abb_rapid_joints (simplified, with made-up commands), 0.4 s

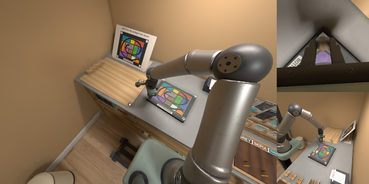R joints -14 37 38 112 -33 42 -61, 380 333 56, 0 0 -100, 73 68 0, 24. Torso joints 510. Base. Camera -7 188 690, 49 30 -82, 53 -85 0
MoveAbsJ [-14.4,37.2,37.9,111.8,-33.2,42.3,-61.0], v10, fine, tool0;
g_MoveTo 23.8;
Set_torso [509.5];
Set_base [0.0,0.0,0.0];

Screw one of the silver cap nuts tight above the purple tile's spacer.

MoveAbsJ [-25.0,33.6,24.2,111.7,-21.2,39.1,-15.9], v150, fine, tool0;
g_MoveTo 0.5;
